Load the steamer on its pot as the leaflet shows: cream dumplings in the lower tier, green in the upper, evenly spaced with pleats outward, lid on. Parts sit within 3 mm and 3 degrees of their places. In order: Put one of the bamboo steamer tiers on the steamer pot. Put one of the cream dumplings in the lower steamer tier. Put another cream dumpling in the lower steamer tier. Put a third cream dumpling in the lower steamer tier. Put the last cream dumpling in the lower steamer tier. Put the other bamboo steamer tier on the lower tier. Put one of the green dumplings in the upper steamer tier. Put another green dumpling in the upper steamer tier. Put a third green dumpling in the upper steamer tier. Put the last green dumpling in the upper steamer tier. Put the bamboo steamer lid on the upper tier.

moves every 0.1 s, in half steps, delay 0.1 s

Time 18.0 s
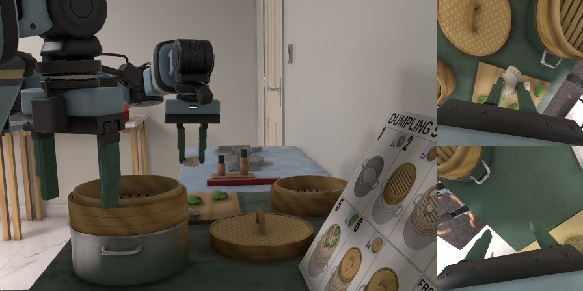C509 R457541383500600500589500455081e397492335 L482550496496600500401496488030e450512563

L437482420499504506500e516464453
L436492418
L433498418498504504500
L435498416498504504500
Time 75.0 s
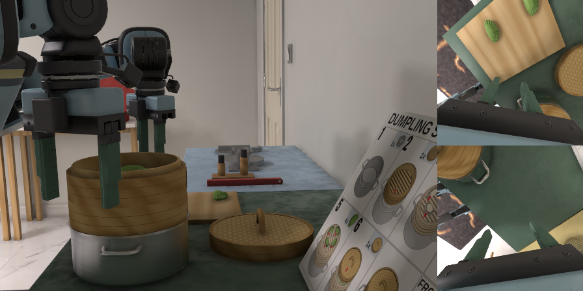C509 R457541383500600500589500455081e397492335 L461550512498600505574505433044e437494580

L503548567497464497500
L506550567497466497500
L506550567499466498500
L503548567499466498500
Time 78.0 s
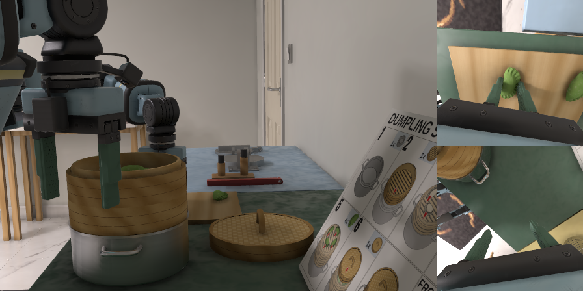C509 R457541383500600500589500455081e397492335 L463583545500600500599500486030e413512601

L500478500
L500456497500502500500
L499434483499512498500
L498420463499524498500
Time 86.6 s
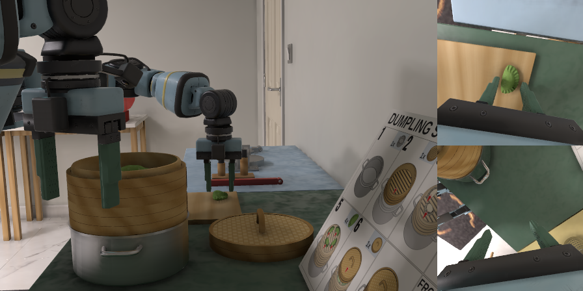C509 R457541383500600500589500455081e397492335 L498580546500600500600500494045e434508586

L497516500500500500485
hold
L500502500
hold
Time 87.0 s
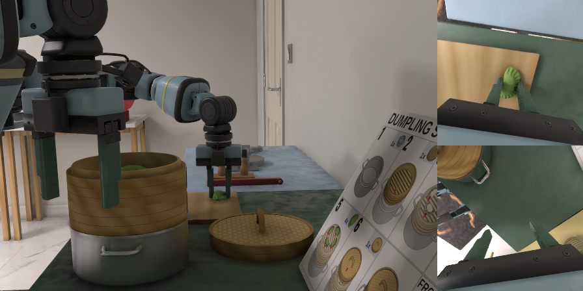C509 R457541383500600500589500455081e397492335 L498583546500600500600500494030e434510585

L500500500
hold
L500496500
L500478500
L500458500500502500500
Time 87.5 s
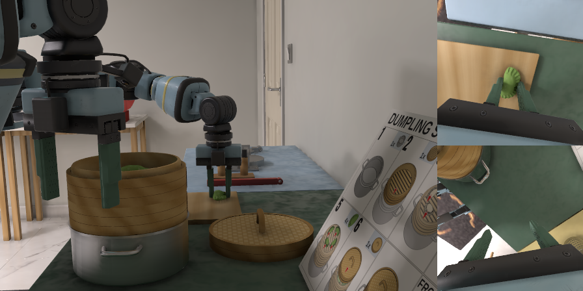C509 R457541383500600500589500455081e397492335 L498582546500600500600500494030e434510585

L498448494500514500500
L493450488498528501500e495478504
L490454478497534500500e496480501
L483458470497536500500e499484498
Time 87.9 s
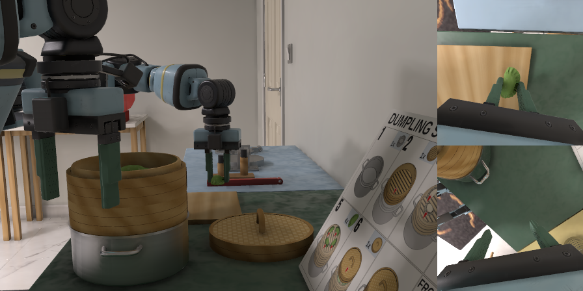C509 R457541383500600500589500455081e397492335 L497571544500600500598500480030e433506586

L480462462498538501500
L478464461498540501500
L480466460497538500500
L478466461498538501500
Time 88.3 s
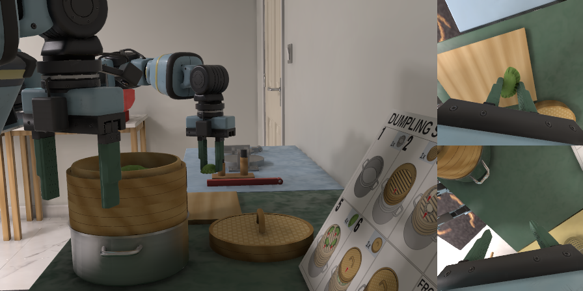C509 R457541383500600500589500455081e397492335 L493563536500600498588499452030e433503586

L478466461497538503500
L478466461496538501500
L478466461497538500500
L478466461498538501500e509478485
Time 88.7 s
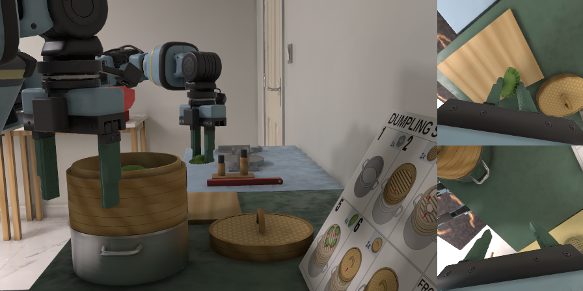C509 R457541383500600500589500455081e397492335 L488555527499600496570498429030e434501584

L478466461498538501500
L478464461497538500500
L478466461497538500500
L478466461498538501500
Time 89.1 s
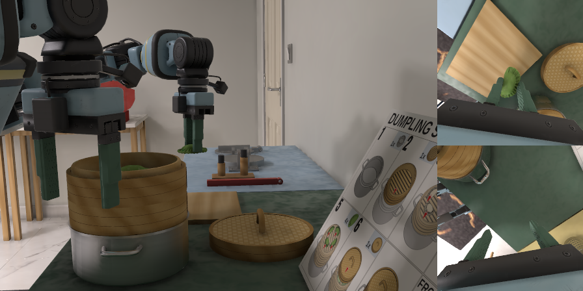C509 R457541383500600500589500455081e397492335 L483548518498600495546497411030e436497581

L478466461497538503500
L478466461496538501500
L478468461497538500500
L477470459498538501500
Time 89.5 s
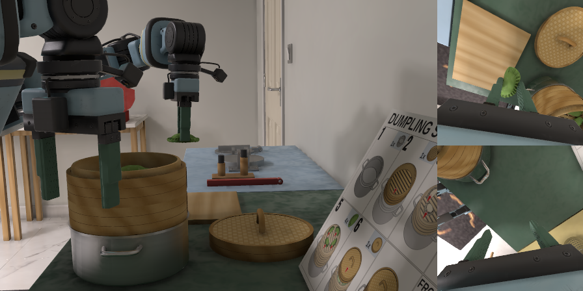C509 R457541383500600500589500455081e397492335 L478540509496600494518495402030e439494578

L476472458498538501500e513480474
L476476455497538500500e513482474
L475480453497538500500e514486473
L472486453498538501500e516488469
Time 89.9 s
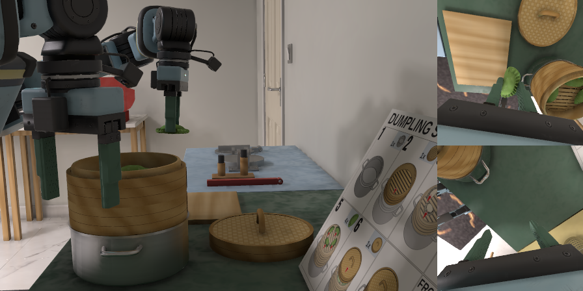C509 R457541383500600500589500455081e397492335 L473534500494600494489494401030e442491572

L472492453498538501500
L474496452497538500500
L474498452496538501500
L474500452497538503500
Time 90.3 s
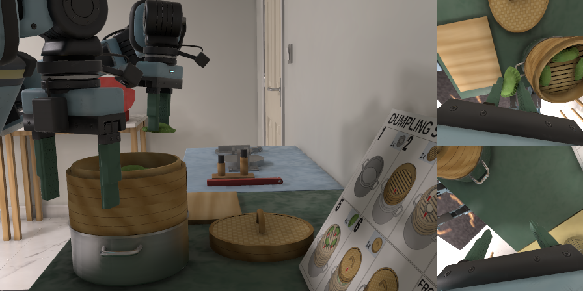C509 R457541383500600500589500455081e397492335 L467533489492600495460492409030e445489565

L472500450497538500500
L472500450497538500500
L472500450497538500500e514494460
L474500452497538500500e513492456
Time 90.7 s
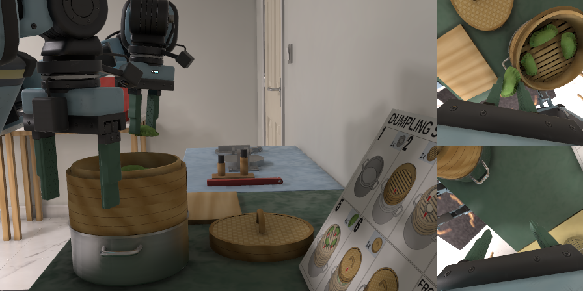C509 R457541383500600500589500455081e397492335 L461533478490599496435490424030e450489556

L472500453498538501500
L474500452498538501500
L472500450497538500500
L472500450496538501500
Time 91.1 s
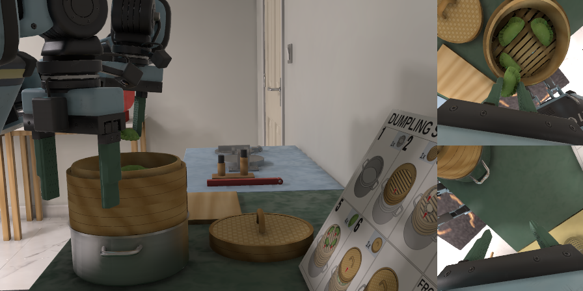C509 R457541383500600500589500455081e397492335 L456533469489599497418490444030e453488546

L474500452496538501500
L474500452497536500500e505496449
L473502455497536500500
L477504459498534501500
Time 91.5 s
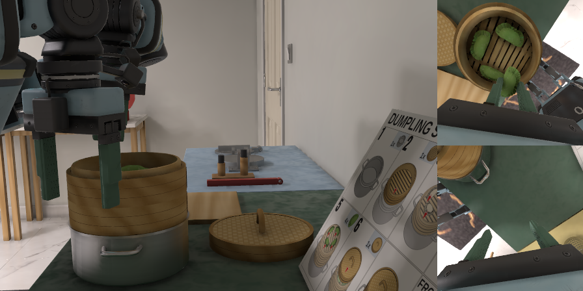C509 R457541383500600500589500455081e397492335 L449533456488599498404488473030e455489535

L482508468498528501500
L485512476497520500500
L491510486499514498500
L498508494500508500500
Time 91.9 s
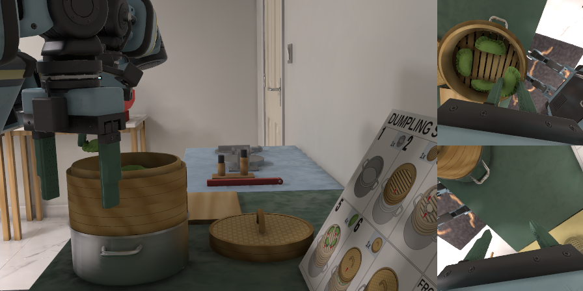C509 R457541383500600500589500455081e397492335 L445535450488599499401488492030e456490527

hold
L500502500
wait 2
L500502500
hold
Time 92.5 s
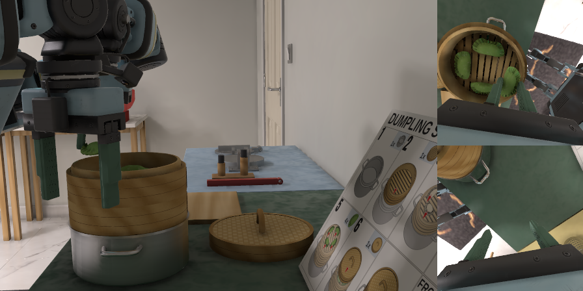C509 R457541383500600500589500455081e397492335 L445536449488599500401488495030e456491526

hold
hold
L502512499
L503526500
L501540502499498498500
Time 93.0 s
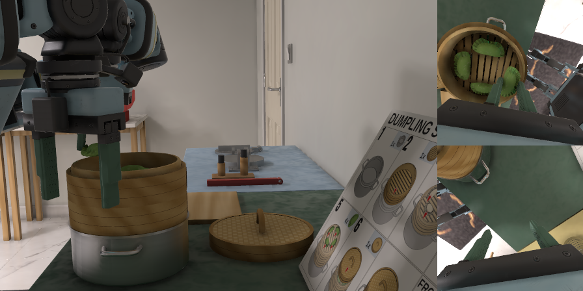C509 R457541383500600500589500455081e397492335 L445537449488599500401488495030e456492526

L500546500e505520506
L497542500500500500500e504518502
L497532500e503512500
L499520498
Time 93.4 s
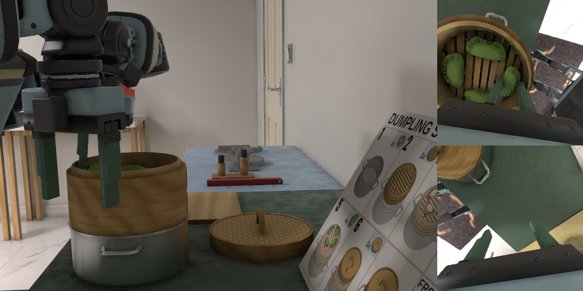C509 R457541383500600500589500455081e397492335 L445546449488599499401488494030e457496526

L500508500500500500506
hold
hold
L500500500
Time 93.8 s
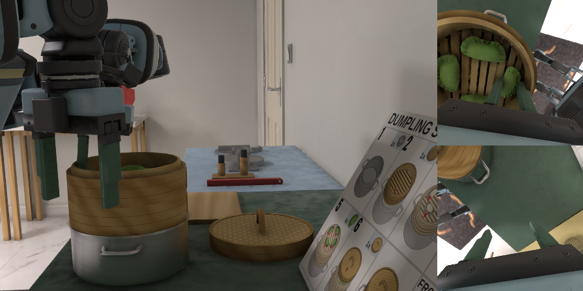C509 R457541383500600500589500455081e397492335 L445549449488599500401488494030e457497526

hold
hold
hold
hold
L503490500
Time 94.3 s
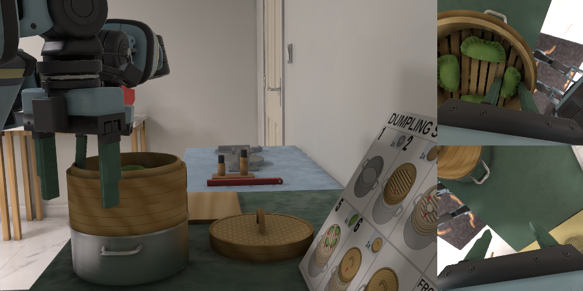C509 R457541383500600500589500455081e397492335 L445549449488599500401488494036e457497526

L504478499
L508460501
L517448502
L539444510499500498500
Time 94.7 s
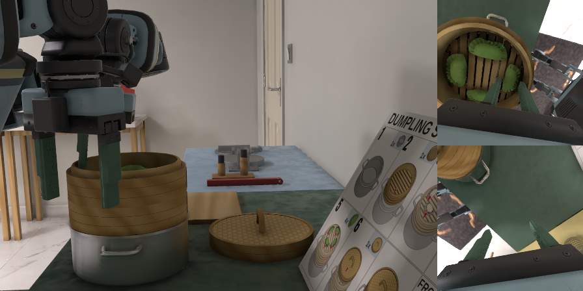C509 R457541383500600500589500455081e397492335 L447542449488599500401488494036e457495526

L561448518500502497503
L584468527500502497500e495484517
L599490530499502496500
L605502534501502494500
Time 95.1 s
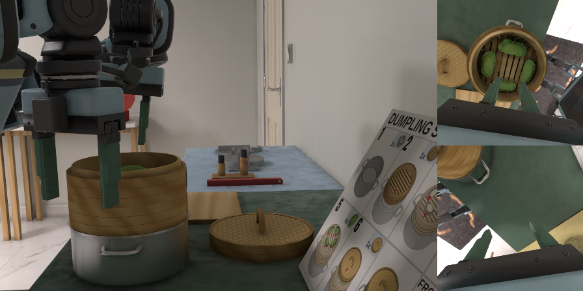C509 R457541383500600500589500455081e397492335 L459533453489599499401489495039e456491529

L605506534
L603516532501500494500
L599528530501502494503e503514497
L595540531501502494500
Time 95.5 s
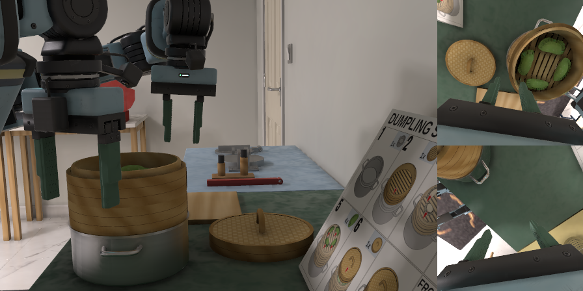C509 R457541383500600500589500455081e397492335 L484536462493600499400493496039e457494531

L592552528501502494500
L585564526501502494500
L579572524499502493500
L569576521
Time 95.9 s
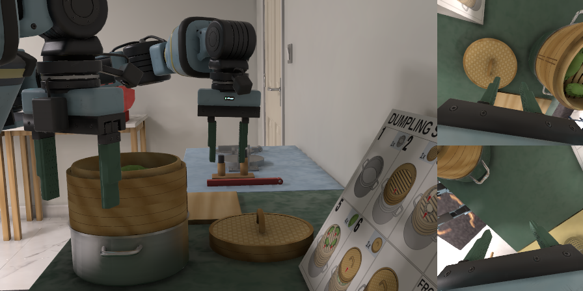C509 R457541383500600500589500455081e397492335 L504547468496600500400496498042e458500528

L559574519501502494503
L547564513
L535550508499500496500e500520484
L521534504
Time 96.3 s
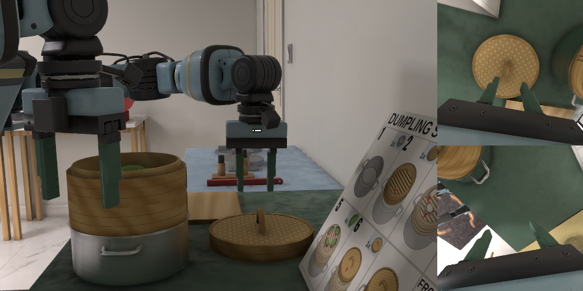C509 R457541383500600500589500455081e397492335 L516562472498600500400498499045e459508524

L511518504500500497500
L506510501
hold
hold
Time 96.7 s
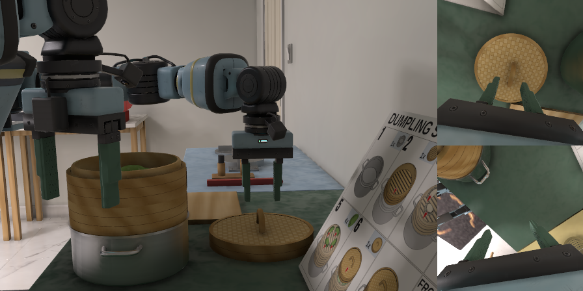C509 R457541383500600500589500455081e397492335 L518566473500600500400500498045e459510522

hold
L500500500
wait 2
L497510500500500500494
L496524501
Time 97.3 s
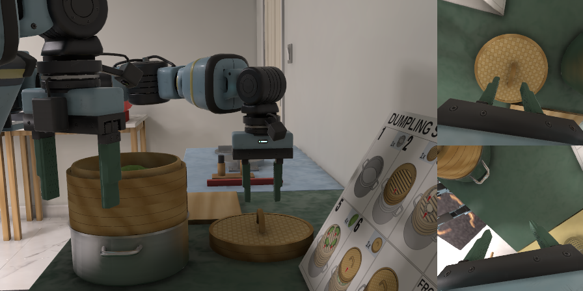C509 R457541383500600500589500455081e397492335 L518566473500600500400500498042e459510522

L497542500
L499552498500498500494
L499544498
L500526500502500499500
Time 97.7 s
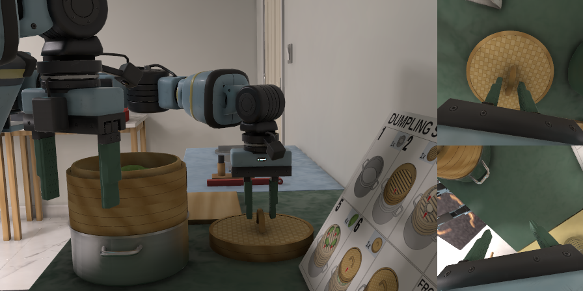C509 R457541383500600500589500455081e397492335 L518575473500600500400500498033e459515522

L498512501
L500504500
hold
L500500500500500500467
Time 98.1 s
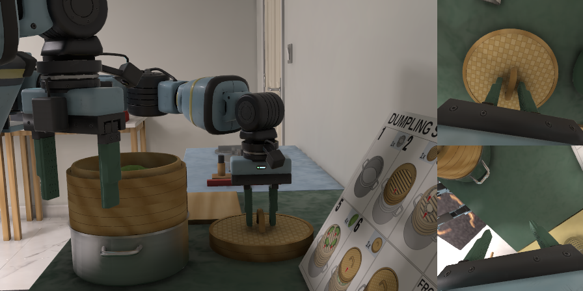C509 R457541383500600500589500455081e397492335 L518578473500600500400500498033e459517522

hold
hold
hold
L500496500
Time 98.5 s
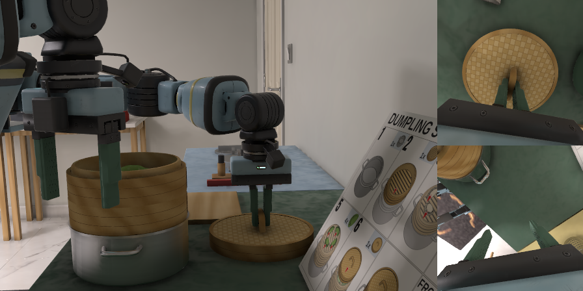C509 R457541383500600500589500455081e397492335 L518578473500600500400500498011e459517522

L500478500
L500456500
L500432500e500460503
L500414500e500452497
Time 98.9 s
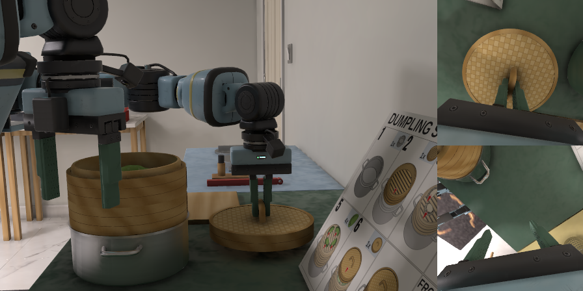C509 R457541383500600500589500455081e397492335 L518571473500600500400500498011e459514523

L502400499e497450493
L502398499e496450485
L500396500e495448481
L499394498e490450478
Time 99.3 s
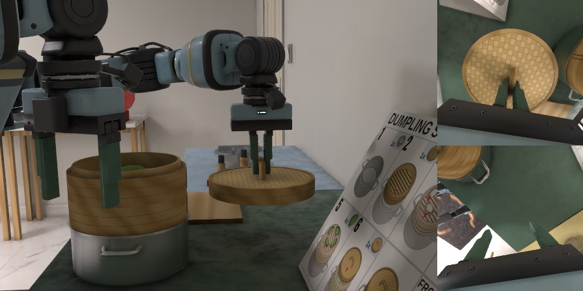C509 R457541383500600500589500455081e397492335 L518550473500600500400500498011e458503521

L496394498500498500500e489446470
L488404494e485450476
L463434486e493466511
L437468476e498480542
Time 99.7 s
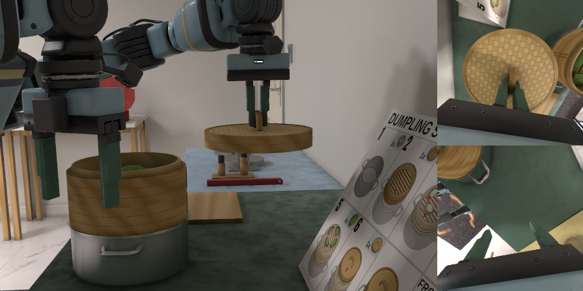C509 R457541383500600500589500455081e397492335 L515528472500600500400500497011e456492516

L420488472e499488552
L408496466e500492541
L400500463500498503500e498494532
L400500463e496492524
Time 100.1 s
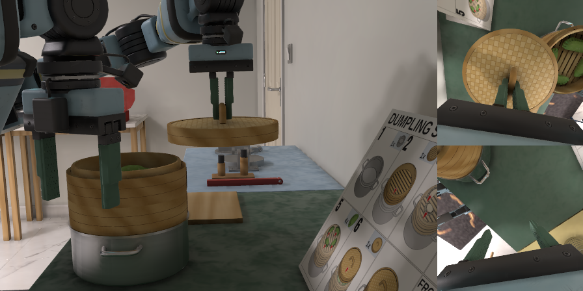C509 R457541383500600500589500455081e397492335 L497525465501600501400501497011e455489526

L400500463
L400500463
L406500463
L411502467498498501500
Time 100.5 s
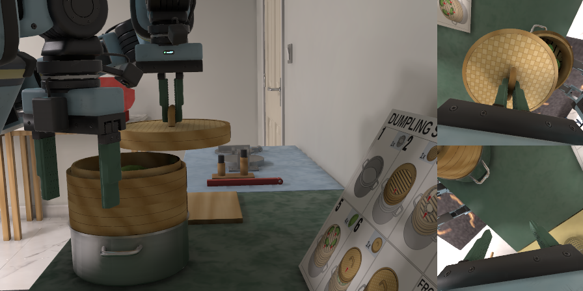C509 R457541383500600500589500455081e397492335 L476525457500600501400500496011e455487529

L425504471e497490490
L441508478e497490487
L460512486
L481512492500500500500
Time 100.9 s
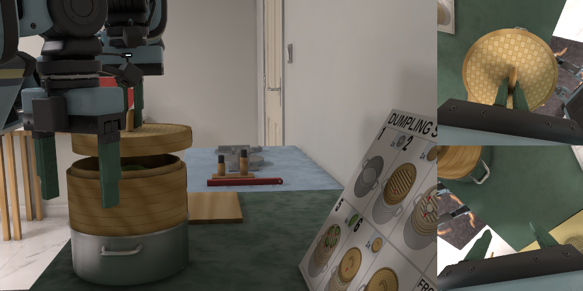C509 R457541383500600500589500455081e397492335 L461527451500600500400500495011e454485527

L492508496
L496506498
hold
hold
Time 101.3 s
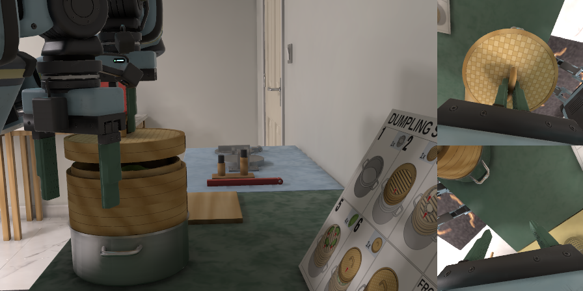C509 R457541383500600500589500455081e397492335 L459528450500600500400500495011e454486526

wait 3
L501508502
L501518502
L498518501
L498514501
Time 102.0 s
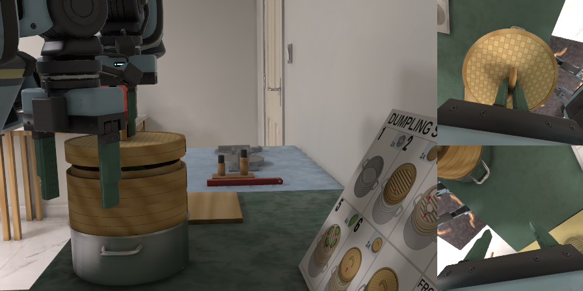C509 R457541383500600500589500455081e397492335 L459530450500600500400500495011e455487526

L500514500
L500514500
L500512500
L501506502500500500523
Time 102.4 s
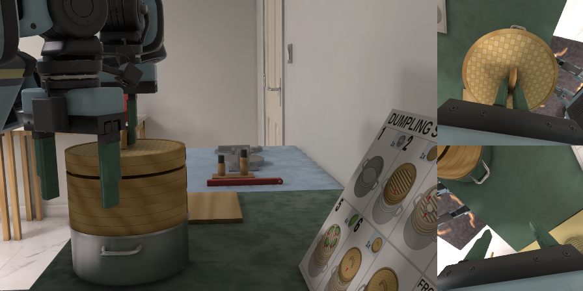C509 R457541383500600500589500455081e397492335 L459534450500600500400500495011e455489527

L500502500
hold
hold
hold
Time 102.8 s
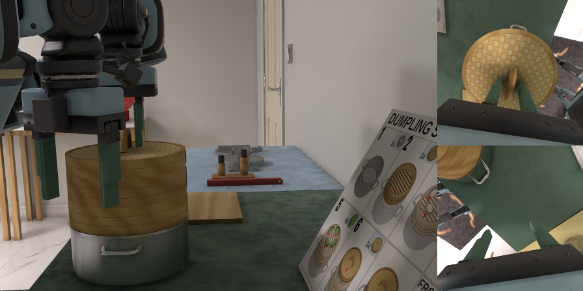C509 R457541383500600500589500455081e397492335 L459535450500600500400500495034e455490527

hold
L500490500
L500478500
L500462500
L502448506500500500506e490470500
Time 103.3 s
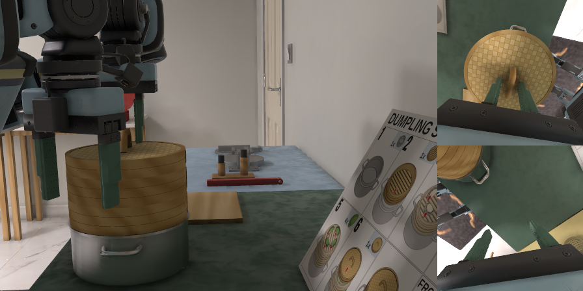C509 R457541383500600500589500455081e397492335 L459532450500600500400500495034e455488526

L513444528
L527450558500500500512
L536470582
L540492597500500500511e493508580
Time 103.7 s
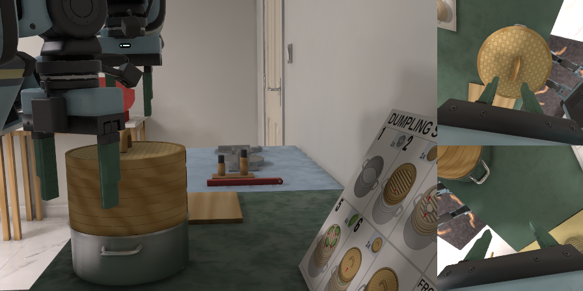C509 R457541382500600500589500455081e397492335 L461522455500600500400500495047e453484532

L542504602e488512587
L542504600500500500510e484514582
L540504594e475496574
L535504588503500500506e473494565
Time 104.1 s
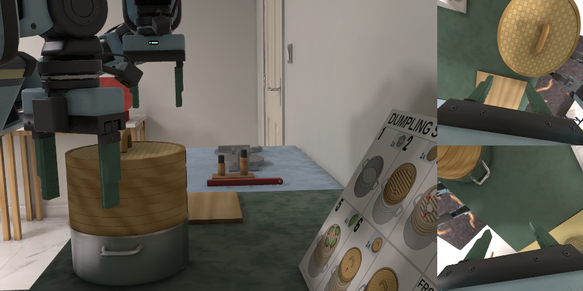C509 R457541383500600500589500455081e397492335 L471520479500600499400500495072e451486550

L531500573e480508552
L525502557e486510537
L516502539
L508500522500500500500
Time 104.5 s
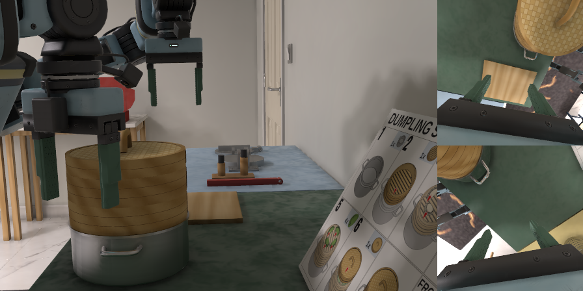C509 R457541383500600500589500455081e397492335 L478521495500600500400500495078e446487562

L505500509
L501500502
hold
hold
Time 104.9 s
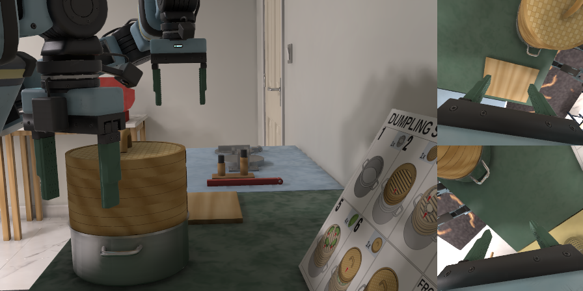C509 R457541383500600500589500455081e397492335 L479521498500600500400500495078e445487564

hold
hold
hold
hold
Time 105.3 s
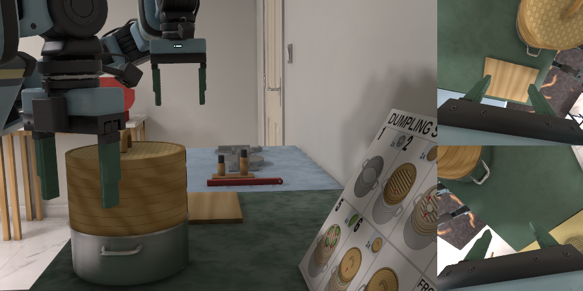C509 R457541383500600500589500455081e397492335 L479521498500600500400500495078e445487564

hold
hold
hold
hold
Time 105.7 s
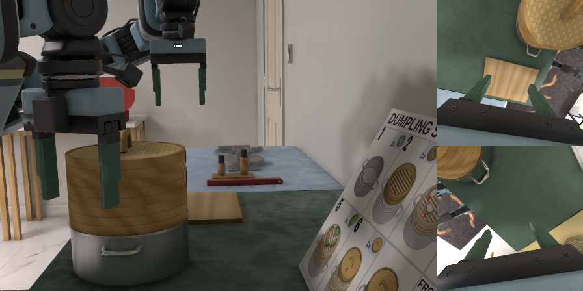C509 R457541383500600500589500455081e397492335 L479521498500600500400500495078e445487564

done
